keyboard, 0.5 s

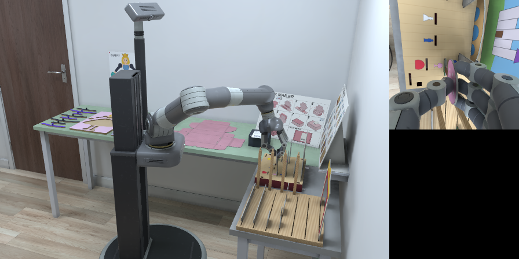R 395 697 1587, 29 95 -7, 90 -30 -31, 0, tips 0 -11 175, 30 9 177, 0 9 177, -30 8 178. Base. Camera 858, 0 35 94, 100 0 0

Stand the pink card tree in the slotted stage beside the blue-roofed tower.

> d2 f1
